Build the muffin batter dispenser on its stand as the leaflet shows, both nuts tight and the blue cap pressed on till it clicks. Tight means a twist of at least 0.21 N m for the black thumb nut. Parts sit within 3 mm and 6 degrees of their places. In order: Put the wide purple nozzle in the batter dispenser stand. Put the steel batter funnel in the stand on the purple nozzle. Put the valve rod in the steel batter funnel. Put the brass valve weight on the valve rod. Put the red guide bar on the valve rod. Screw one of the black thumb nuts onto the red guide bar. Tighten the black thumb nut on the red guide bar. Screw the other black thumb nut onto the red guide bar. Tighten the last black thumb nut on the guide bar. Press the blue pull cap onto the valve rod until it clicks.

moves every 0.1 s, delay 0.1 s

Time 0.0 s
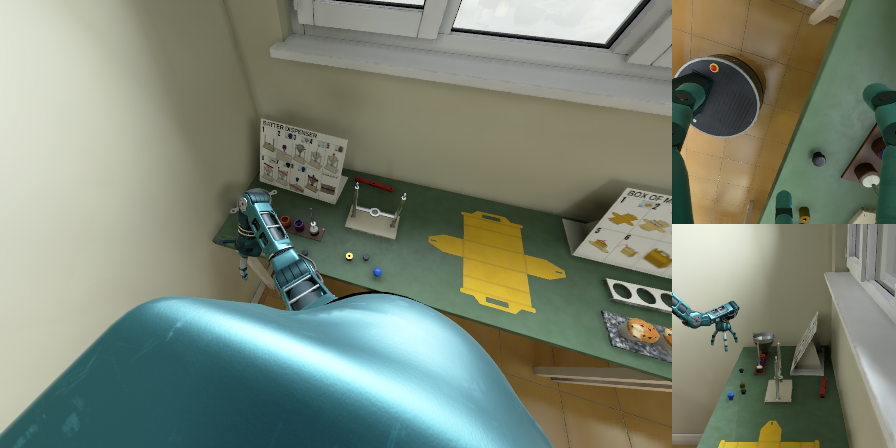C558 R433684332500600500550500587148t500416653i573542653m427542653e477627291

hold
R500499502501499501500t500506500i495497500m505497500
R498498504502498502500t500512500i490494500m510494500
R501498508505497503500t500511500i490494500m510494500
R505500513509495505500t500509500i491495500m509495500
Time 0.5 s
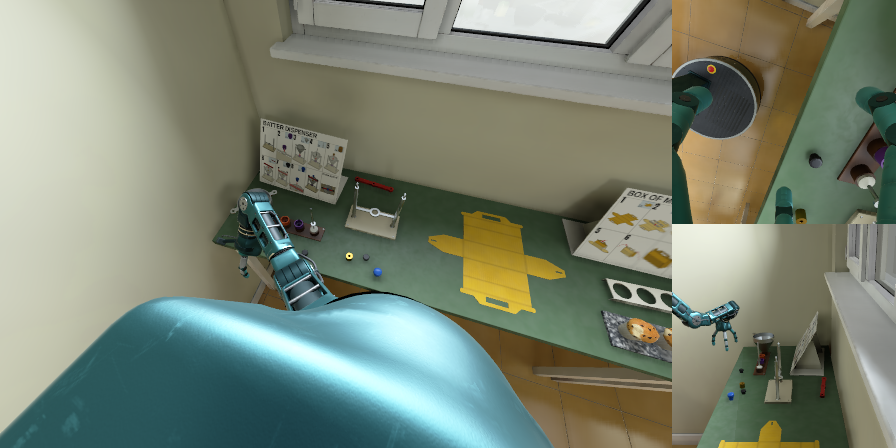C558 R433683334497600503548498588130t500426653i564537653m436537653e477627291

R514504516512493506500t500506500i491495500m509495500
R522507517514491506500t500505500i491495500m509495500
R529508517515490505500t500505500i491495500m509495500
R532509516516489503500t500507500i491495500m509495500
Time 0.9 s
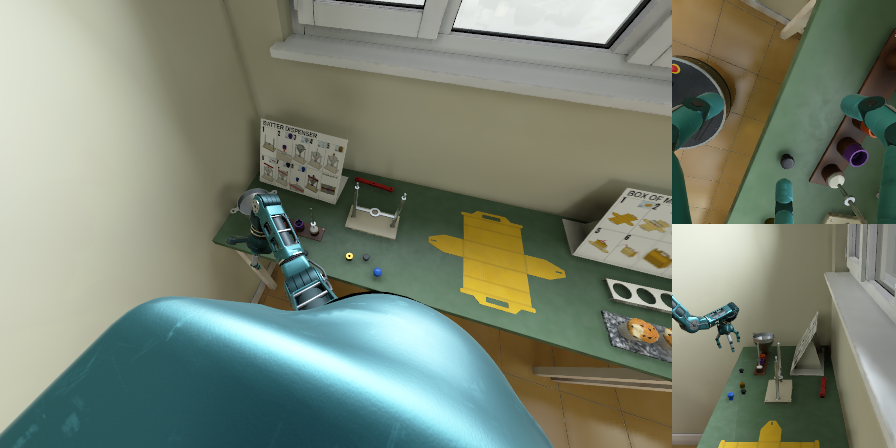C558 R439685340489597519539487591112t500433653i555532653m445532653e482631288

R534509515516489500500t500508500i491495500m509495500
R535509513515488497500t500508500i490494500m510494500
R536508511513487495500t500508500i490494500m510494500
R536507508512486493500t500508500i490494500m510494500
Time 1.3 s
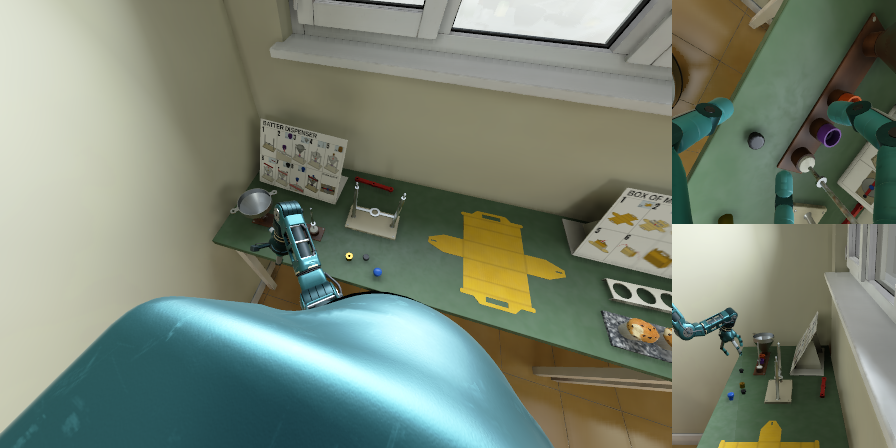C558 R456689347484590539520464591086t500443653i542524653m458524653e492638280

R536506506511486492500t500508500i490494500m510494500
R536506504510486491500t500508500i489494500m511494500
R536505502508486490500t500511500i495497500m505497500
R536504500507486489500t500512500i495497500m505497500
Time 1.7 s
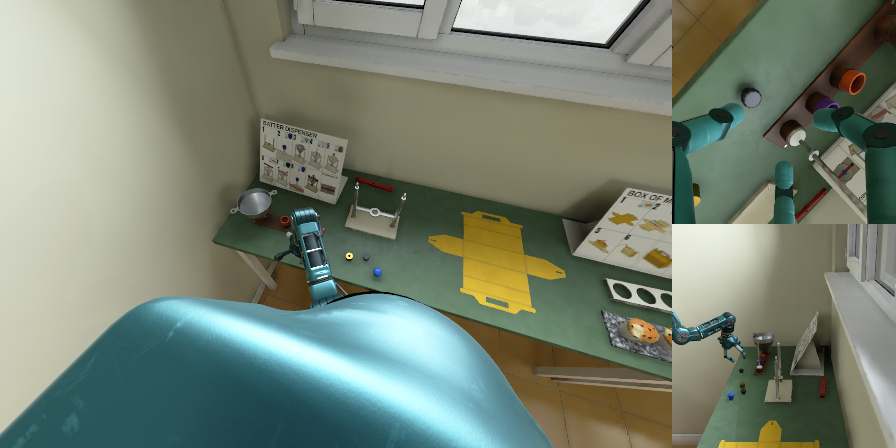C558 R472691350485586549495450586062t500454653i531518653m469518653e497641274

R535503499505485488500t500513500
R535502497504485487500t500503499i493496498m507496498
R535501495503486487500t500509497i486492495m514492495
R535501492501486487500t500504499i498499499m502499499
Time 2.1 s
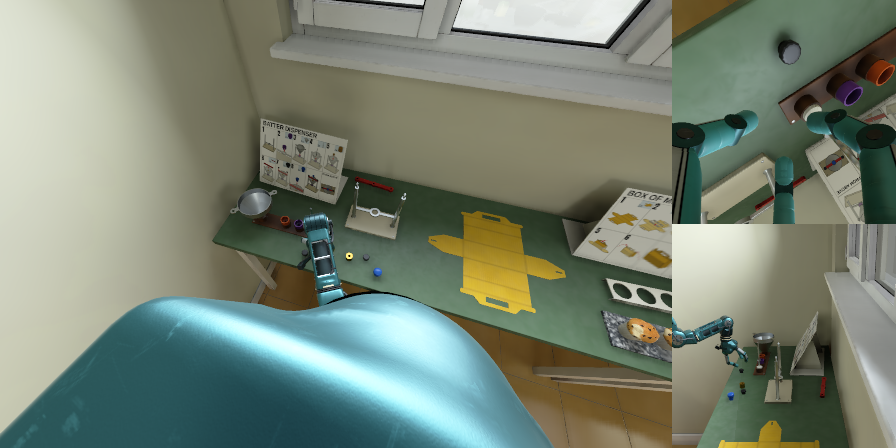C558 R487692348489585551467448579044t500465652i524514651m476514651e501643268

R535499490499486487500t500502500i505503501m495503501
R536497489498486487500
R537496487497486487500
R538495485496486486500t500499501
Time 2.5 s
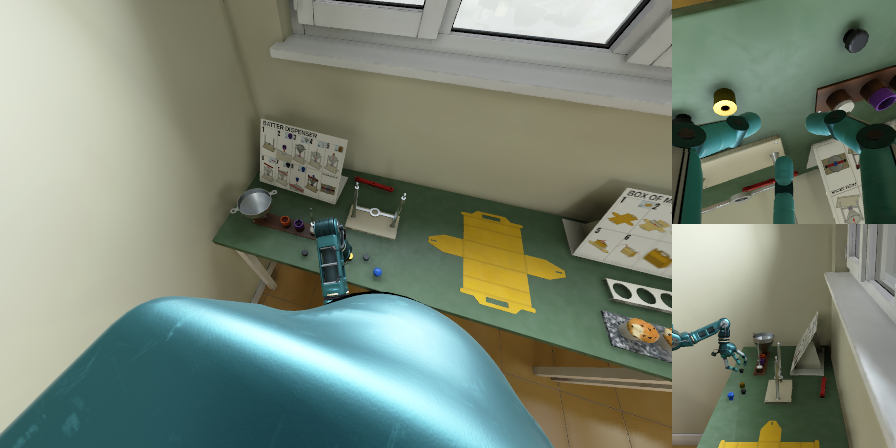C558 R501692344494587548445457572048t500467652i528516652m472516652e503644265

R539493482495487486500
R540490480494488487500
R541488476492488487500
R543485473490489488500
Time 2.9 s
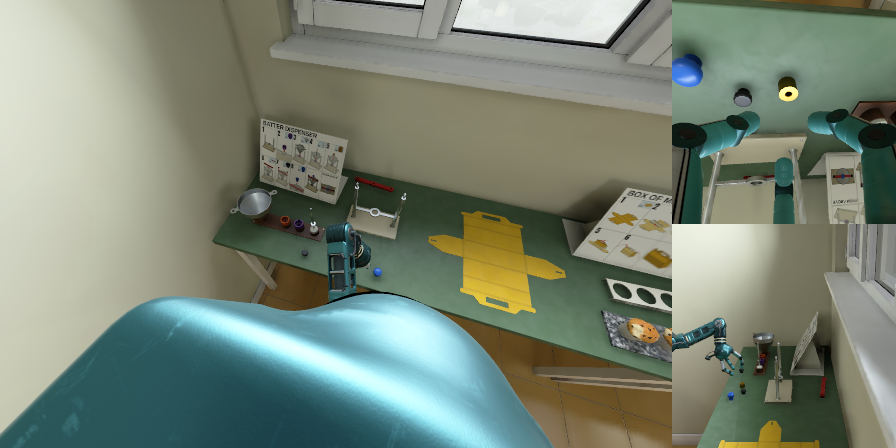C558 R518688336502591540426474562050t500466653i529517652m471517652e505645260

R543484470489490489500
R541483468488492491500
R539482466487493493500
R537481464487494495500
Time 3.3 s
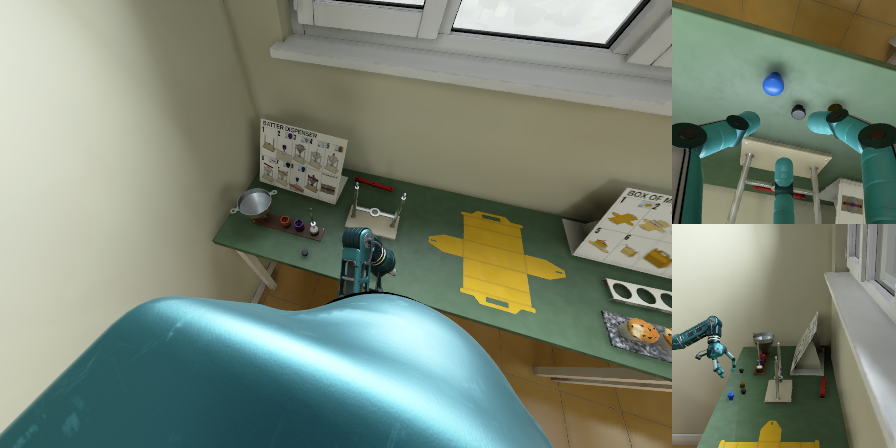C558 R536681322510596526415495553050t500466653i529517652m471517652e506646255

R535480461487493499500
R532481459487493502500
R529482460488492504500
R525484465490492506500
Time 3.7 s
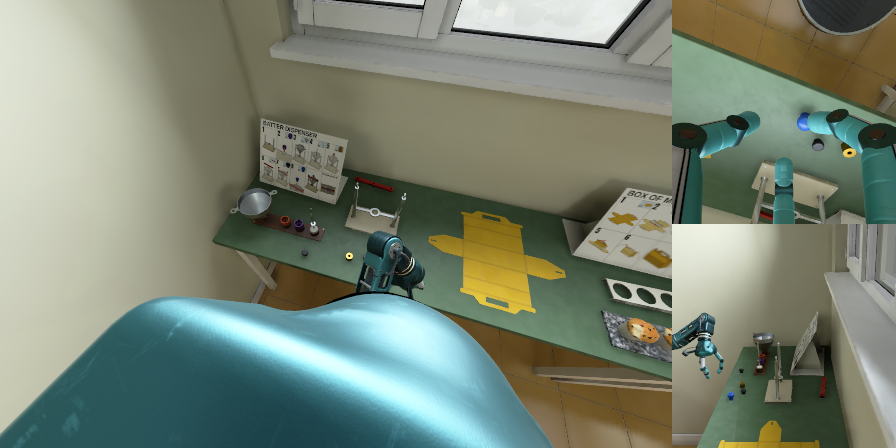C558 R550673305508599508410504544050t500466653i529517652m471517652e508646253

R522488473493493506500
R520491482496495504500
R518494490498497502500
R515496495
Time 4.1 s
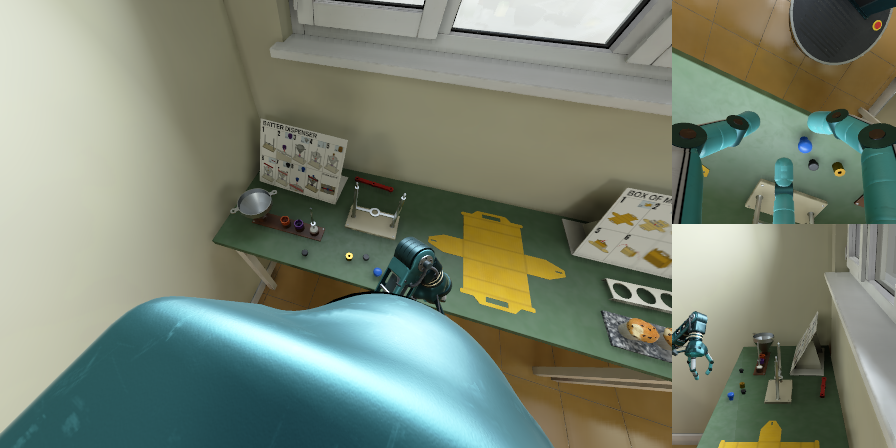C558 R559668294500600500406500535050t500466653i529517652m471517652e511646254

R510498497
hold
hold
hold
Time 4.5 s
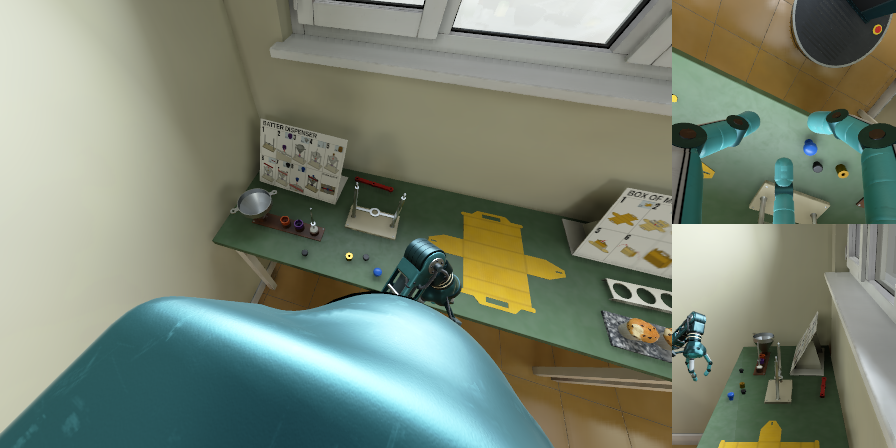C558 R563667293500600500406500534050t500466653i529517652m471517652e513645255

R500500500
B500500501
B499500507
B498500518
B496500531
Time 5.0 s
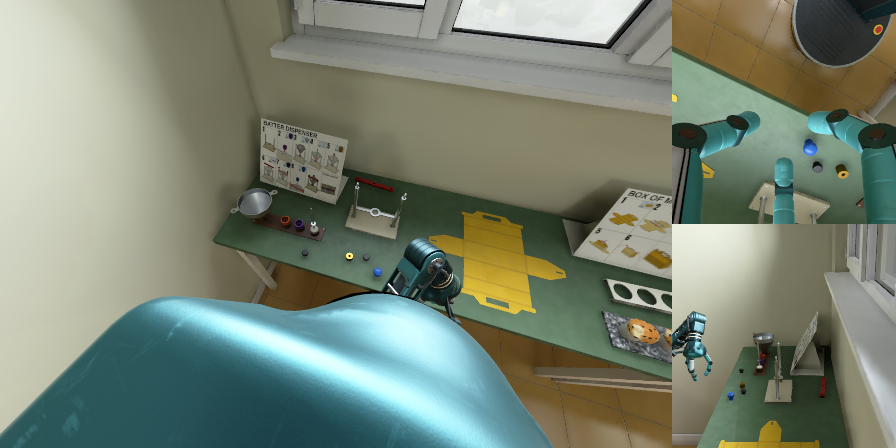C558 R563667293500600500406500534050t500466653i529517652m471517652e513645255

B495500544
R498499501 B494500554
B493500563
B492499569
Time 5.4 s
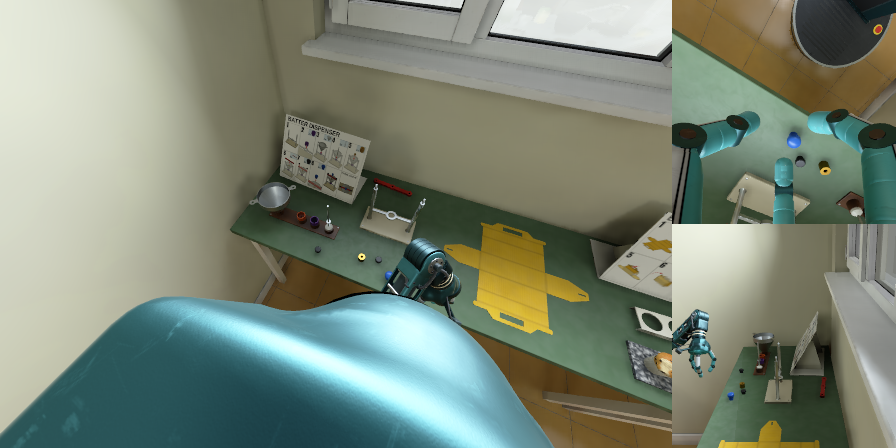C558 R563667293500600500406500534050t500466653i529517652m471517652e513645255

R500500500500499500500 B491499574
B490499577
B490499579
B491499578
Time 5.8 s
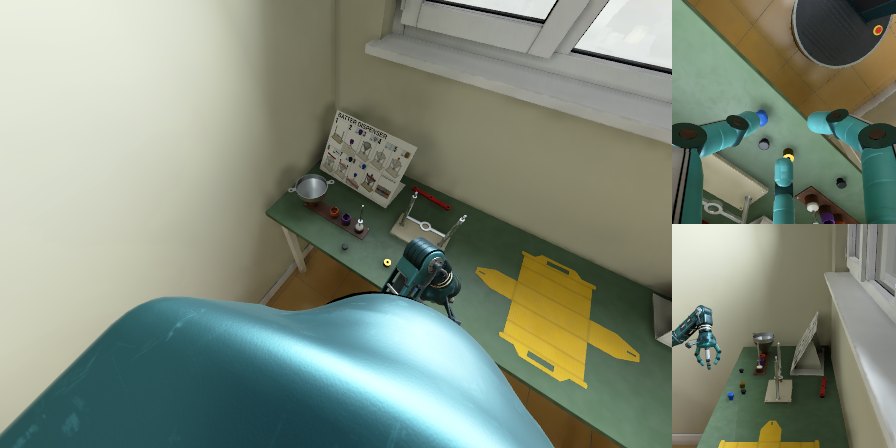C558 R562667293500600500406500534050t500466653i529517652m471517652e513645255

B491499575
B492499570
B493499564
B494500555
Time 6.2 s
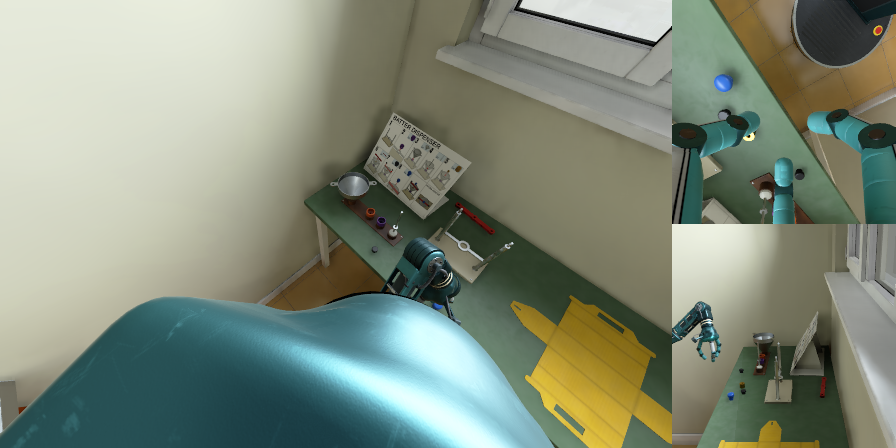C558 R563667293500600500406500534050t500466653i529517652m471517652e512645255

B494500545
R501500499 B496500534
B497500522
B499500510
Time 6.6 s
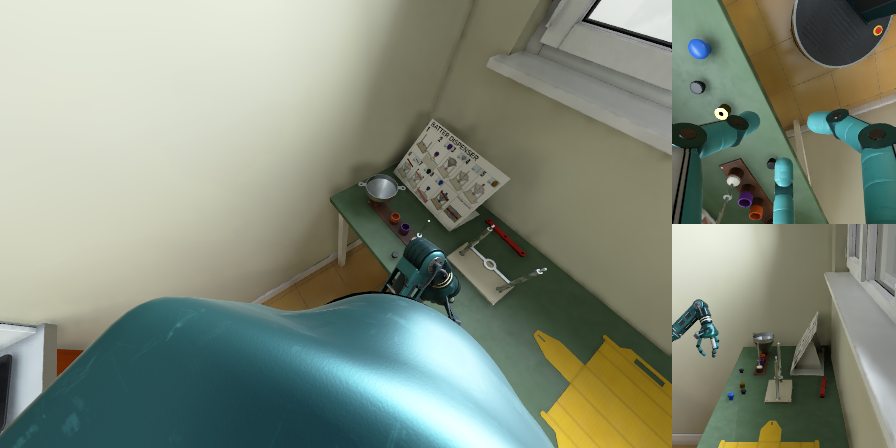C558 R563667293500600500406500534050t500466653i529517652m471517652e513645255

R501501500500501500500 B506500507
B519500514
B534501526
B546501536
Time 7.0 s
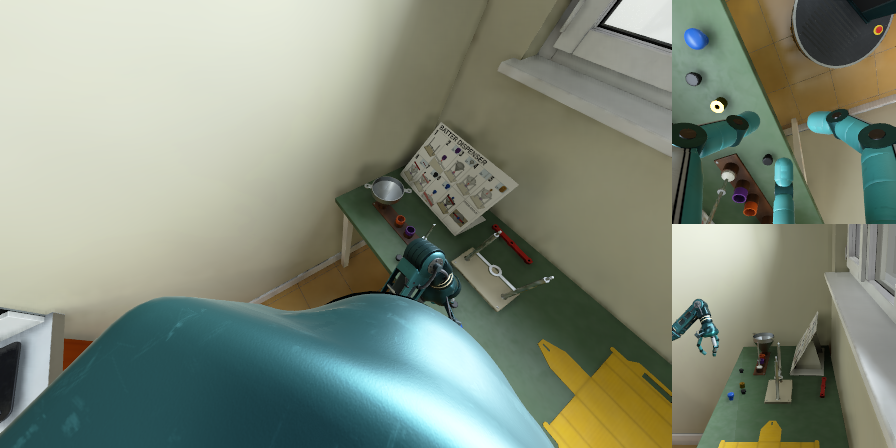C558 R563667294500600500406500534050t500466653i529517652m471517652e514645257

R502502507 B555502543
B560502547
B561503548
B557502545
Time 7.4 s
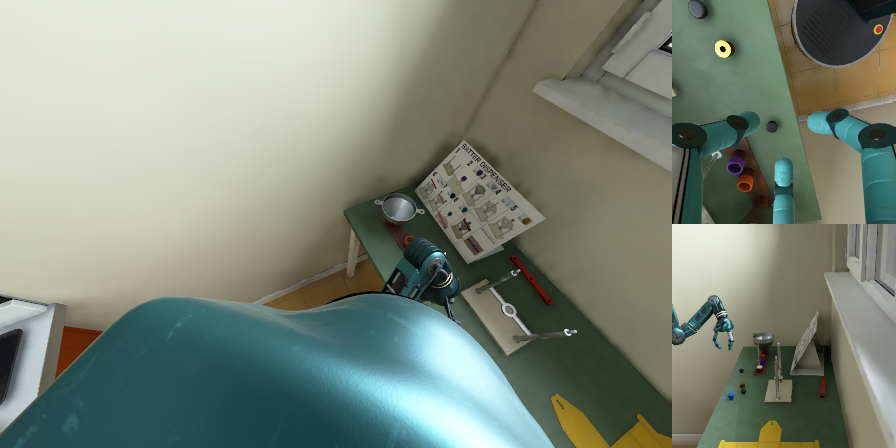C558 R562668293500600500406500534050t500466653i529517652m471517652e513645257

B551502540
B541501531
R499499498 B528501522
B513500510
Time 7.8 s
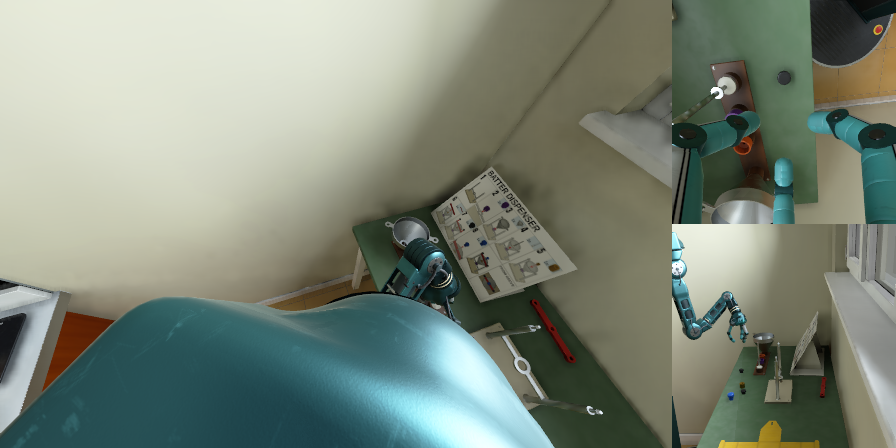C558 R562668293500600499406500534050t500466653i529517652m471517652e512645254

R499498496
hold
hold
hold
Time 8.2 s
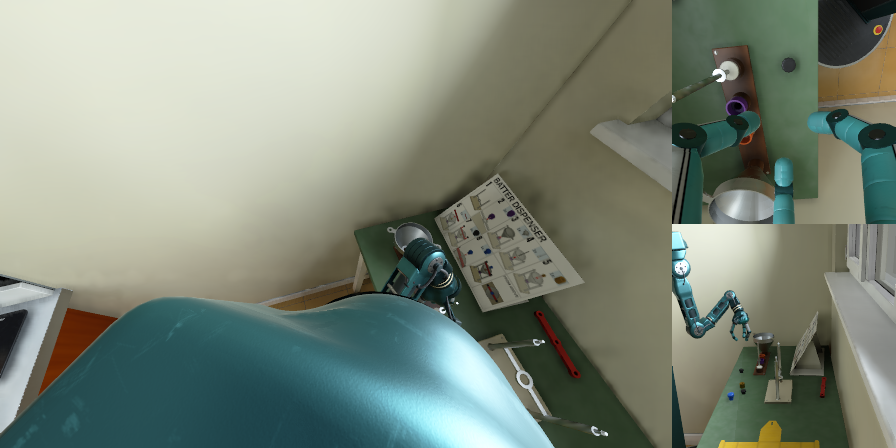C558 R563667293500600500406500534050t500466653i529517652m471517652e513645256

hold
hold
hold
hold
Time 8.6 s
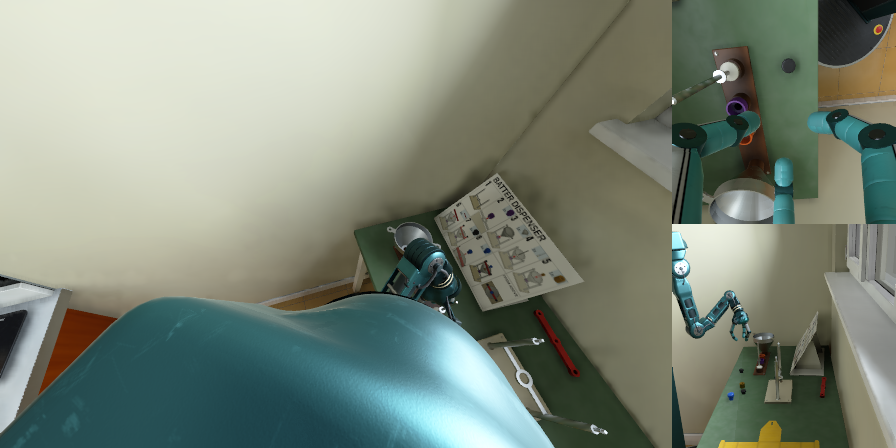C558 R563667293500600500406500534050t500466653i529517652m471517652e513645254

R502500502500502500500
R507502508500504500500
R515505518500507500500
R521509525500511500500
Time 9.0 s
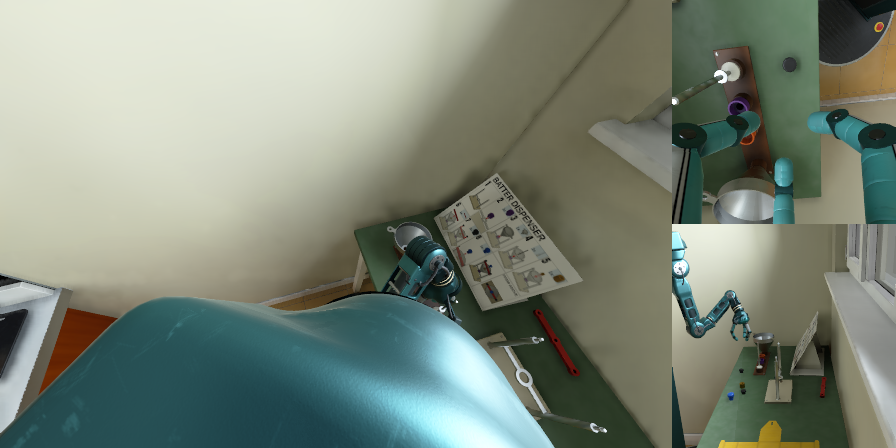C558 R565668296500600500408500538050t500466653i529517652m471517652e516644259

R528514527500515500500
R532519524500517500500
R531525516501518499500
R526529508501518499500
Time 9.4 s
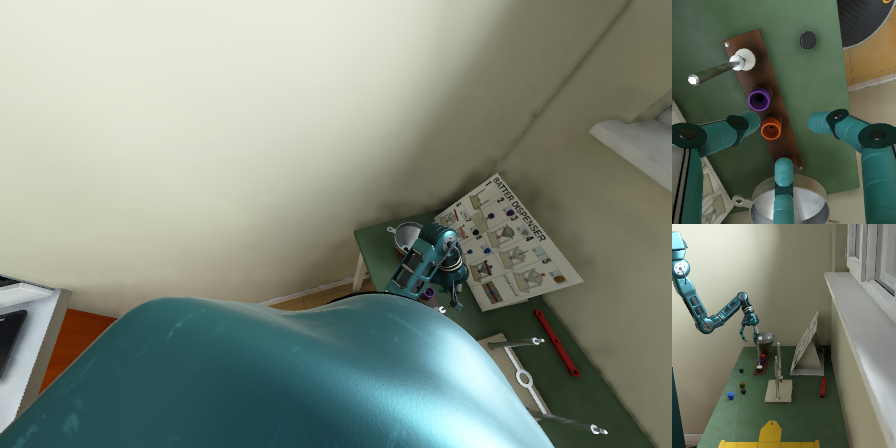C558 R575673305499600499416500555050t500466653i529517652m471517652e523641267

R518529500501515500500
R511525495500513499500
R504520495500509499500
R501514497
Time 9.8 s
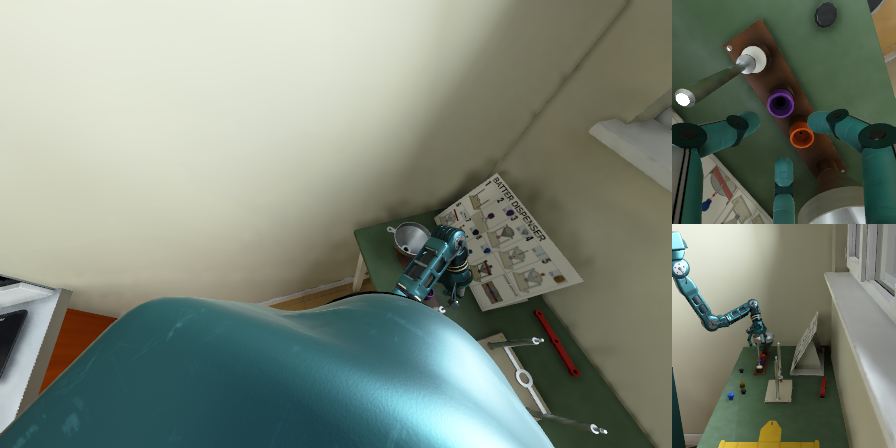C558 R583685306500600500431500573050t500466653i529517652m471517652e528639270

R500507498500501500500
hold
hold
R500504501
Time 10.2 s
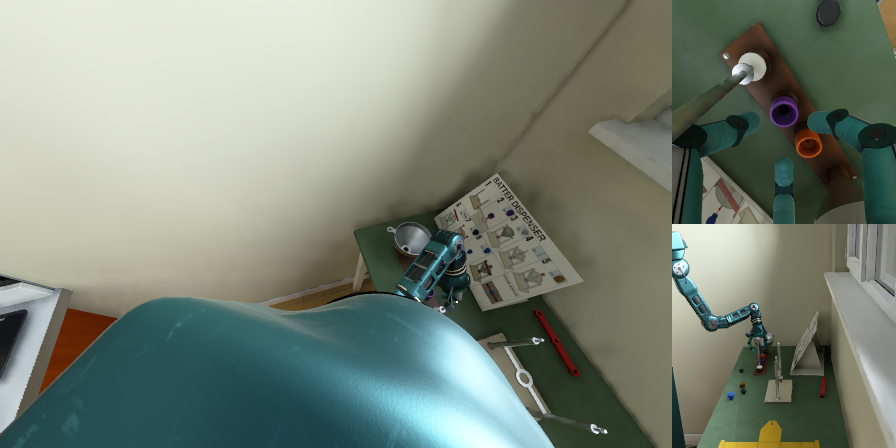C558 R584689305500600500434500575050t500466653i529517652m471517652e528639270

R500511501
R500521501
R500528501
R500528501
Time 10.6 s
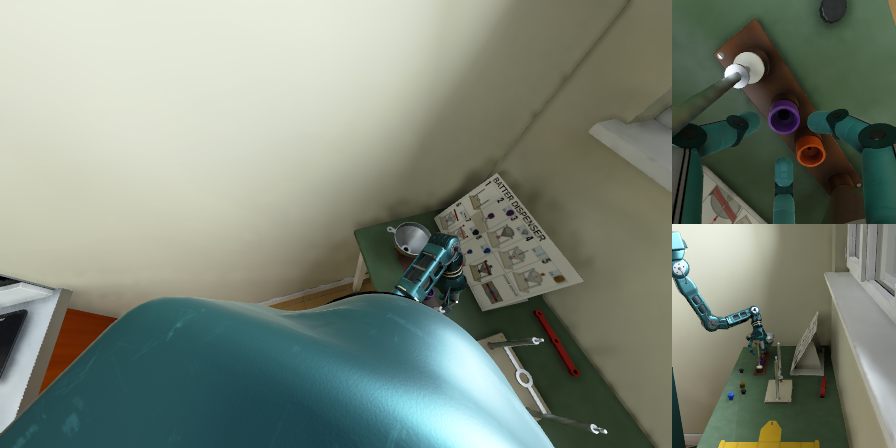C558 R584697306500600500434500575050t500466653i529517652m471517652e528639270

R500524501
R500518500
R500512500
R500506500
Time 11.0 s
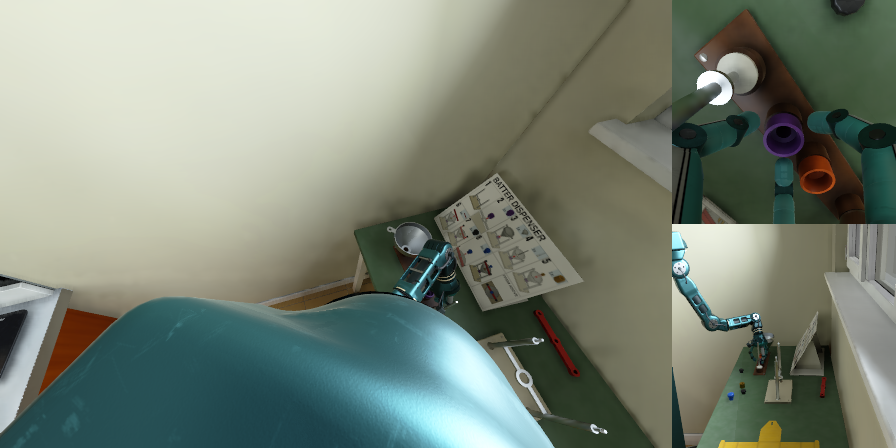C558 R584705306500600500434500575050t500466653i529517652m471517652e528639271

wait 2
Rt500503500i498499501m502499501
Rt500506500i496498501m504498501
Ri496498500m504498500
Rt500506500i495497500m505497500
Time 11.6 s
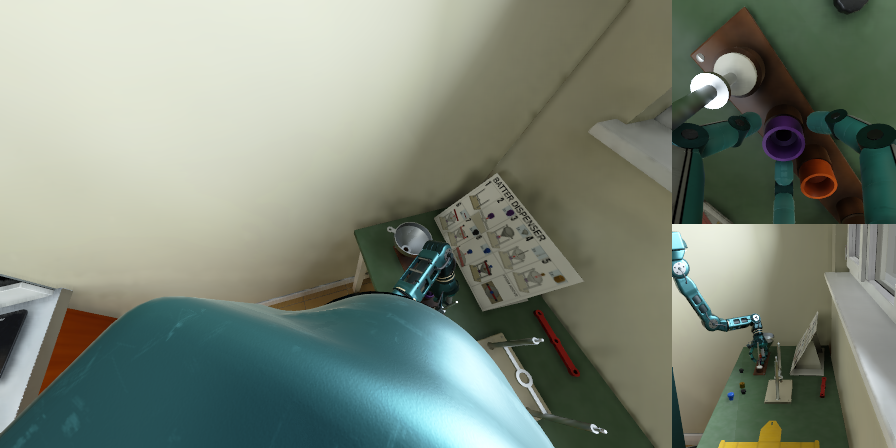C558 R584706306500600500434500575044t500470653i527515653m473515653e529639271

Rt500506500i495497500m505497500
Rt500506500i495497500m505497500
Rt500501500i495497500m501499500
Rt500504498i495497498m505497498
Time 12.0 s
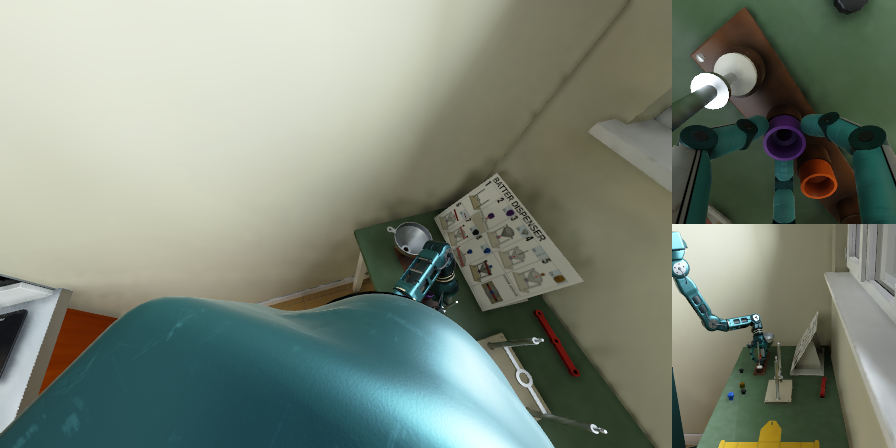C558 R584706306500600500434500575035t500475653i522513653m477514653e529639271

Rt500510496i488493494m513493494
Rt500513495i486492493m516491493
R500499500m515491493
R500494499
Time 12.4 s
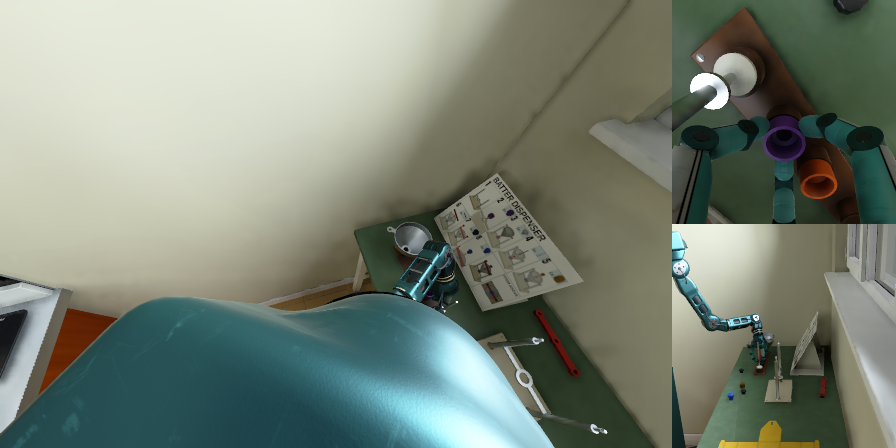C558 R584706306500600500434500575033t500476653i521512653m478513653e529639271

R500488499
R500480500
R500473500
R499471501
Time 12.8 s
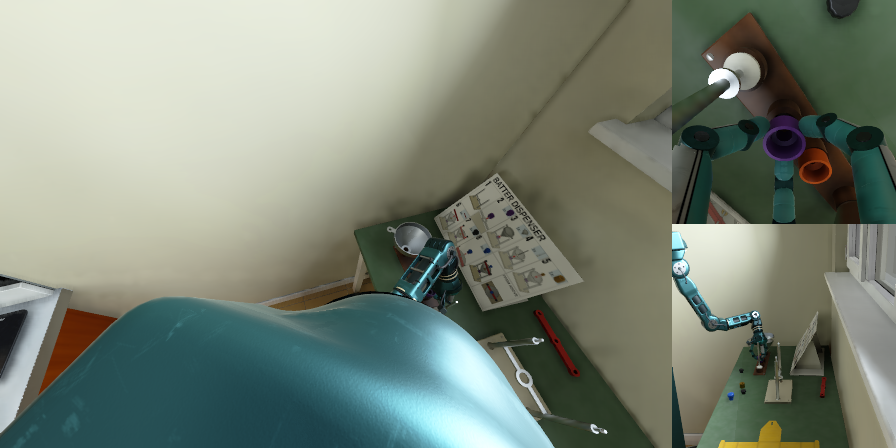C558 R584700306500600500434500575033t500476653i521512653m478513653e528639270

R497474502
R487479506500498500500t500513494i485491492m516490492
R476485509500496500500t500514494i484491492m517490492
R469487503500494500500i483490491m518489491
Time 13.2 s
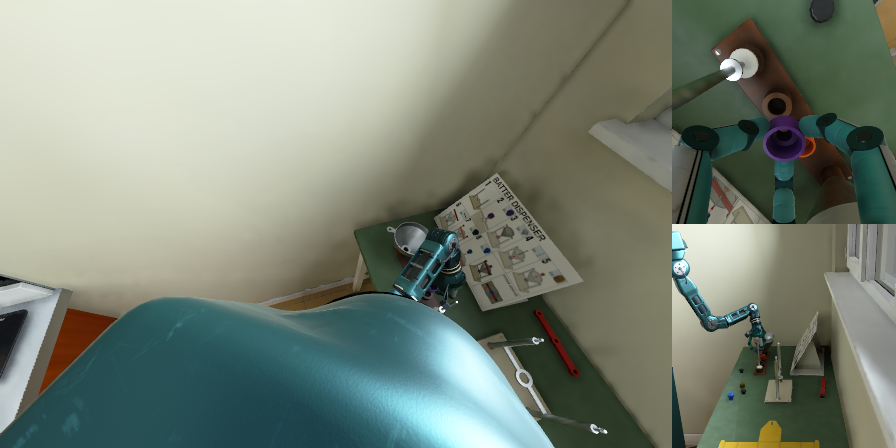C558 R580689307500600500433500574032t500477652i521512652m478513652e527639270

R468487491500493500500t500516493i481489490m520488490
R474486474500493501500
R483484459500494501500
R495483450
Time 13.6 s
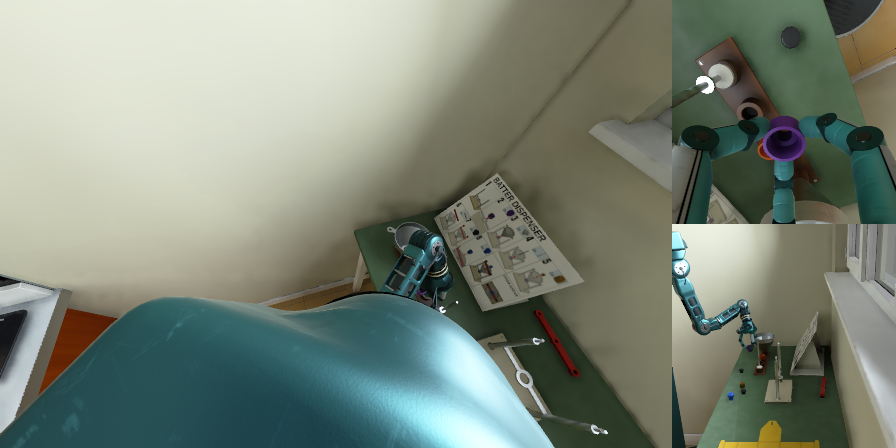C558 R568682298500600500425500566032t500477652i521512652m478513652e517644259

R505484447500501500500
R512485447499505500500
R517486449499507500500
R523486451499508500500
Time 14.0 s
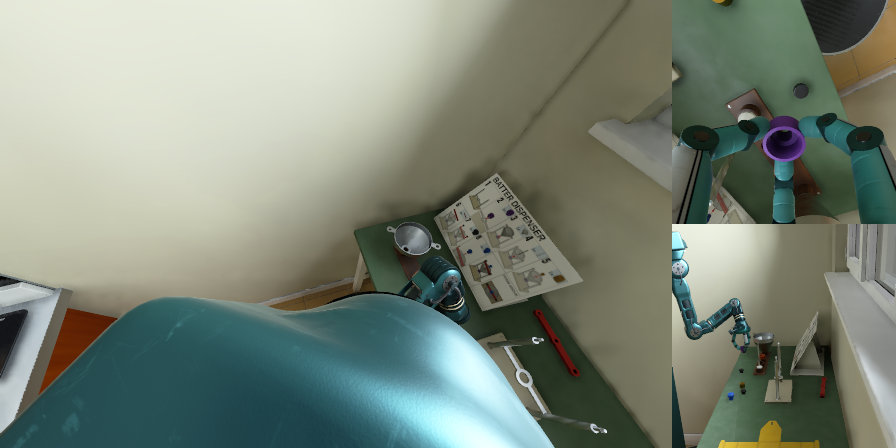C558 R571676279500600501428500569032t500477652i521512652m478513652e513646252

R527486452499509500500
R532487454499509500500
R535487456499508500500
R539487459499507500500
